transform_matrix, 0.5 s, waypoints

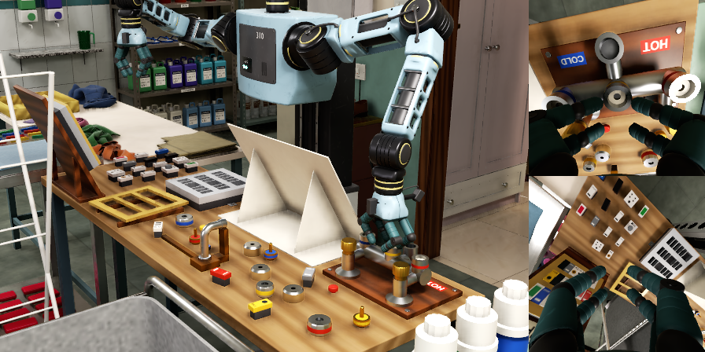R 320 -400 355, 0 0 -100, -71 71 0, 27, tips 19 -22 131, 19 22 131, -19 22 131, -19 -22 131. L 122 565 86, 0 0 -100, 7 100 0, 30, tips 19 23 109, 19 -23 109, -19 -23 109, -19 23 109. Base. Camera 1011 1592 684, -47 -83 -31, -87 50 -1
right matrix: -0.705 -0.709 -0.004 0.320 -0.709 0.705 0.002 -0.400 0.002 0.004 -1.000 0.355; gripper: 0.027; thumb: 0.019 -0.022 0.131; index: 0.019 0.022 0.131; middle: -0.019 0.022 0.131; ring: -0.019 -0.022 0.131
left matrix: -0.997 0.071 -0.001 0.122 0.071 0.997 0.000 0.565 0.001 0.000 -1.000 0.086; gripper: 0.030; thumb: 0.019 0.023 0.109; index: 0.019 -0.023 0.109; middle: -0.019 -0.023 0.109; ring: -0.019 0.023 0.109
base: 0.000 0.000 0.000

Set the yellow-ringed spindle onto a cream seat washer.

right matrix: -0.705 -0.709 -0.005 0.320 -0.709 0.705 0.001 -0.400 0.003 0.005 -1.000 0.355
left matrix: -0.997 0.071 -0.001 0.122 0.071 0.997 0.000 0.565 0.001 -0.001 -1.000 0.136
